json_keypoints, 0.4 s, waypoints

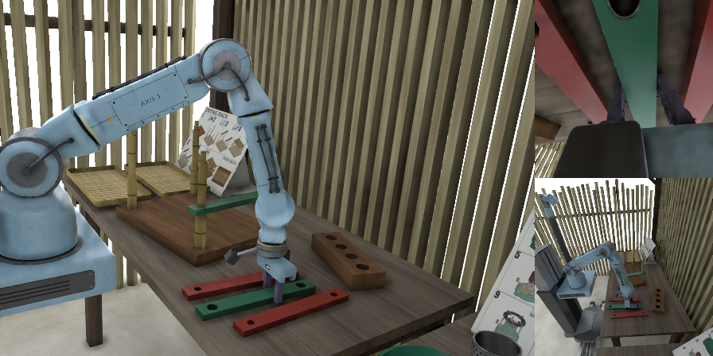R 508 -177 756, 0 0 -100, -7 -100 -1, 39. Base. Camera -93 -967 1308, 56 78 -28, 82 -57 8
{"arm": {"points": [507.5, -177.5, 876.1, 509.8, -147.5, 756.3, 505.6, -206.4, 756.0]}, "base": [0.0, 0.0, 0.000]}

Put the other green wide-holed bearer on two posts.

{"arm": {"points": [507.6, -175.4, 908.1, 509.6, -150.0, 788.2, 506.0, -199.8, 788.0]}, "base": [0.0, -0.2, 0.000]}
